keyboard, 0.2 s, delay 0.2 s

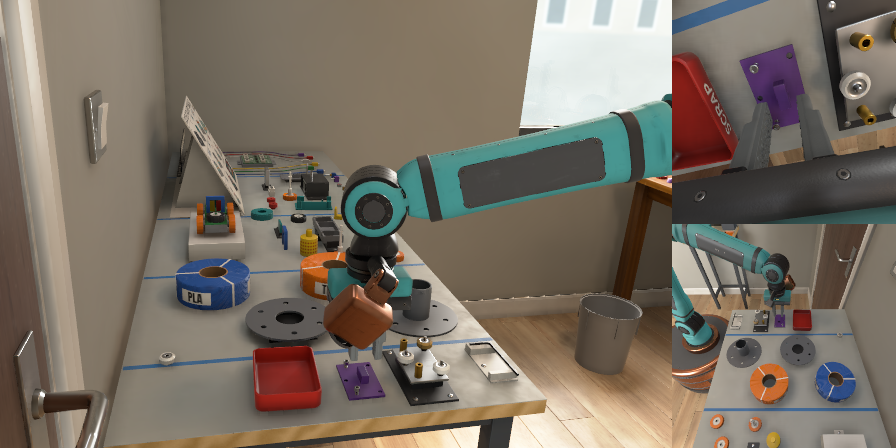R 59 442 733, 0 100 0, 99 0 15, 24. Base. Camera 494, 1 32 95, 100 -4 0

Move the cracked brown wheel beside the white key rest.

> d27 r10 w16 e23 z16
